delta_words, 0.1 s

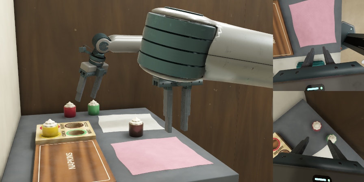R -226 266 1288, -31 93 20, 57 1 82, 85. L 113 244 781, 0 100 0, 95 0 32, 37. Base. Camera 368, 0 18 98, 100 -1 0

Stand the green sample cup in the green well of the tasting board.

R right 15 down 3 away 60 tipnear 1 cw 6 tipright 2 L right 0 B500500500
